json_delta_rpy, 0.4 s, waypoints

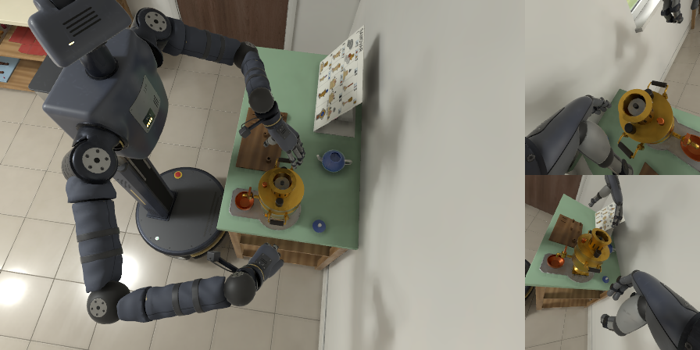R 524 -331 343, 0 0 -100, 46 89 0, 34, tips 15 22 125, 23 71 125, 7 71 126, -10 40 66, -21 39 59. L 518 23 342, -3 1 -100, -90 44 3, 96, tips 15 15 121, 21 -109 123, 4 -110 124, -13 -110 120, -28 -106 101. Base. Camera 542 -484 1313, -7 40 -92, 98 19 1

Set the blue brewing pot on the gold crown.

{"right": {"position": {"x": -0.1, "y": 0.2, "z": 0.0}, "rotation": {"roll": -0.1, "pitch": 0.0, "yaw": 0.0}, "thumb": {"thumb_x": 0.1, "thumb_y": 0.0, "thumb_z": 0.0}, "index": {"index_x": 0.0, "index_y": 0.1, "index_z": 0.0}, "middle": {"middle_x": 0.0, "middle_y": 0.1, "middle_z": 0.0}, "ring": {"ring_x": -0.1, "ring_y": 0.0, "ring_z": -0.2}, "little": {"little_x": 0.8, "little_y": 0.1, "little_z": -0.7}}, "left": {"position": {"x": -27.9, "y": 97.8, "z": -8.0}, "rotation": {"roll": -0.1, "pitch": -0.5, "yaw": 0.5}, "thumb": {"thumb_x": 0.0, "thumb_y": 0.9, "thumb_z": -0.2}, "index": {"index_x": 0.0, "index_y": -0.4, "index_z": -0.7}, "middle": {"middle_x": 0.1, "middle_y": 0.8, "middle_z": -0.8}, "ring": {"ring_x": 0.0, "ring_y": -0.2, "ring_z": -0.1}, "little": {"little_x": -0.6, "little_y": -2.8, "little_z": -2.1}}}
